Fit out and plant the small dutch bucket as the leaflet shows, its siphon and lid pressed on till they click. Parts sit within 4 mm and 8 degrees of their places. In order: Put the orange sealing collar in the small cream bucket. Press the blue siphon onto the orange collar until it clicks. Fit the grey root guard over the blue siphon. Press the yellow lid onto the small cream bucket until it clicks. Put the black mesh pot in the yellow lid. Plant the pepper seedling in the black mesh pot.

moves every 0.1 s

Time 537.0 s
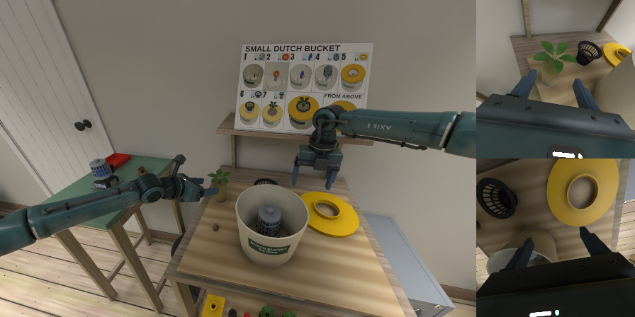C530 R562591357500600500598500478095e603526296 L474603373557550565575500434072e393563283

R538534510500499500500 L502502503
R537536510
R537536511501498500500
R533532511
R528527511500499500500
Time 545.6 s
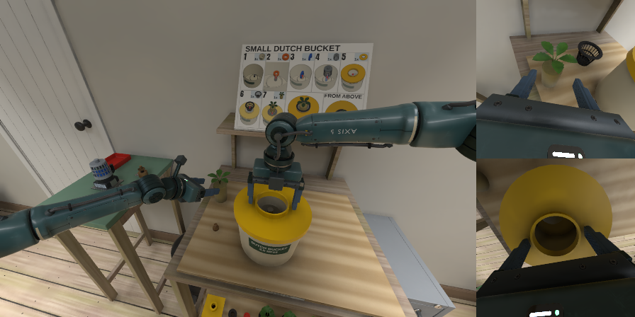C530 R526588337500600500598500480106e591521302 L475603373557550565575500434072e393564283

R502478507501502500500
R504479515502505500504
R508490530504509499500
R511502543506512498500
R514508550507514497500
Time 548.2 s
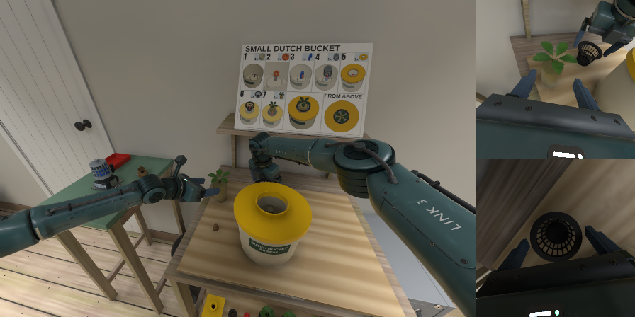C530 R531615387520596519568500427110e557544313 L475603373557550565575500434072e393564283

hold
hold
R500500500500500500497
hold
hold
R500500500500500500497
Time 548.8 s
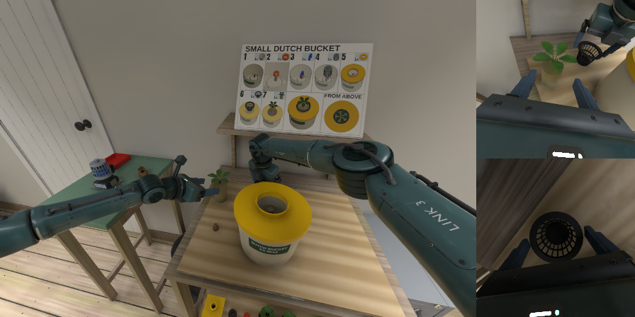C530 R531615387520596519568500427107e557544313 L475603373557550565575500434072e393564283

hold
R500500500500500500497
hold
R500500500500500500497
hold
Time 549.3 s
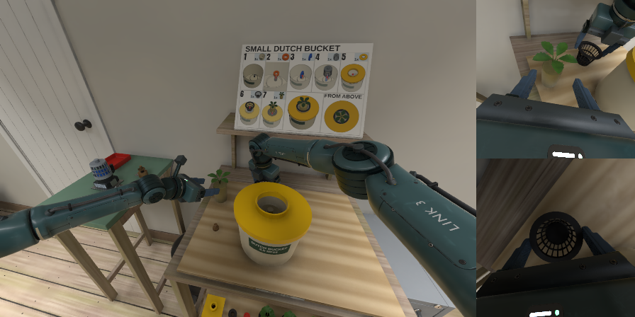C530 R531615387520596519568500427098e557544313 L475603373557550565575500434072e393564283

R500500500500500500497
hold
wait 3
R500491499500500500497
R499479498
R497465494500498500500
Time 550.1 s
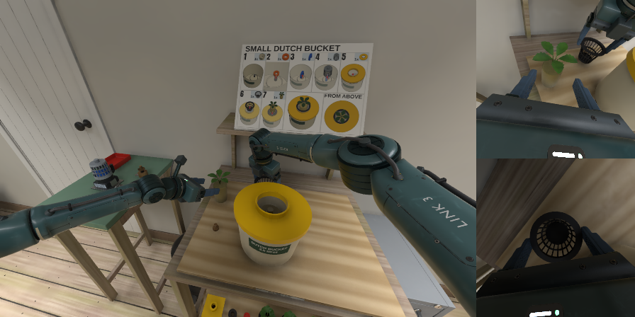C530 R531609386520596519568500427095e558541313 L475603373557550565575500434072e393564283

R495455488500496500500
R495449486500496500500
R496447486500496500500
R497447485e510466491
R498450482e508467490
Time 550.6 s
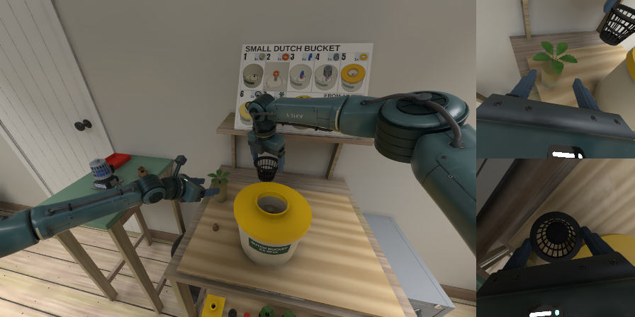C530 R529581378518596521573501431095e566523310 L475603373557550565575500434072e393564283

R498458471499502500500
R498468459
R498479451500502500500
R497488447500503500500
R497494446499503499500
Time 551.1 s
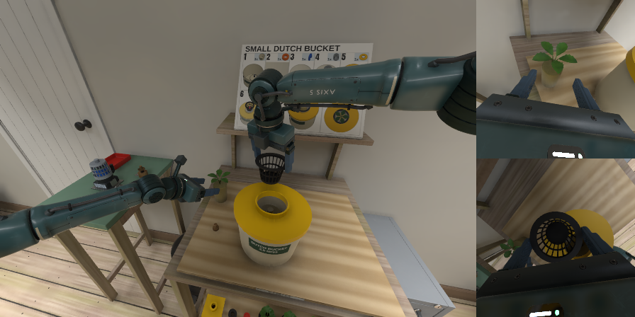C530 R527567353519596520570501428095e578509302 L475603373557550565575500434072e393564283

R497497449e516485486
R498501459499502500500
R499504472
R499507486
R499508496
